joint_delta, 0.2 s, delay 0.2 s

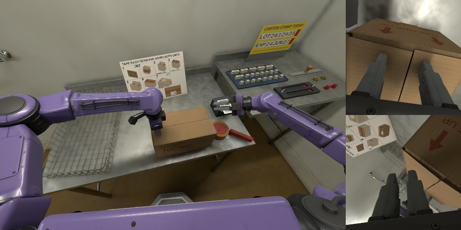R joints 48 75 117 97 -23 -54 -123, 538 -258 215, 34 83 -45, -65 -13 -74, 16. L joints 96 28 74 105 -61 -91 24, 445 50 179, 1 0 -100, 98 20 1, 47. Torso joints 827. Base. Head -4 54. Camera 121 -6 733, 59 -4 -81, -7 -100 0

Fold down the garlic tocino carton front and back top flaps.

R502496500494499497502500 L493500496499491507497501 B500500500
